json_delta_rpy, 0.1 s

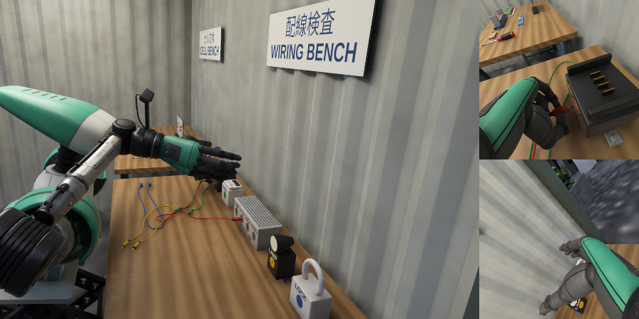R 445 -236 406, 92 34 -21, 33 -94 -8, 96, tips 15 -12 123, 21 106 124, 4 106 125, -13 107 122, -28 104 102. L 598 487 33, 41 2 -91, 6 -100 0, 2, tips 18 -34 106, 18 -58 108, 6 -45 62, -10 -43 56, -22 -42 51. Base. Camera 239 -956 625, 32 90 -30, 95 -32 5

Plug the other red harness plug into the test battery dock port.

{"left": {"position": {"x": 0.8, "y": 0.0, "z": -0.4}, "grip": 0.00}}
